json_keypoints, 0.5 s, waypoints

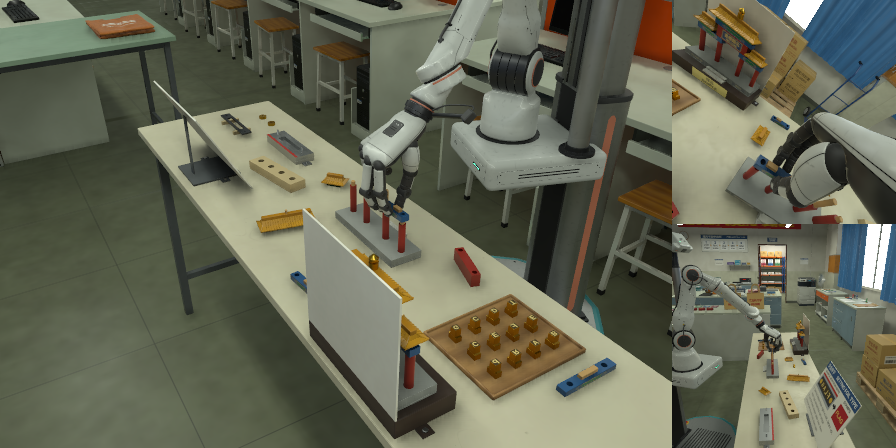R 480 350 121, -1 0 -100, 94 34 -1, 15, tips 21 46 177, 34 82 178, 9 83 178, -15 61 80, -31 59 73. Base. Camera 788 1483 781, -14 -84 -52, -98 18 -2
{"arm": {"points": [480.7, 349.6, 241.2, 463.2, 344.2, 121.3, 495.9, 356.0, 121.1], "thumb": [21.3, 46.3, 177.2], "index": [33.6, 82.1, 178.5], "middle": [9.0, 82.6, 178.5], "ring": [-14.7, 60.7, 79.6], "little": [-31.3, 59.5, 72.5]}, "base": [0.0, 0.0, 0.000]}

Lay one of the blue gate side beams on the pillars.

{"arm": {"points": [479.8, 349.1, 238.5, 470.1, 346.2, 118.5, 489.2, 353.1, 118.5], "thumb": [23.4, 63.8, 172.2], "index": [31.8, 72.3, 175.3], "middle": [8.1, 75.8, 174.9], "ring": [-14.2, 60.5, 79.0], "little": [-30.3, 58.8, 72.2]}, "base": [0.1, -0.2, 0.000]}
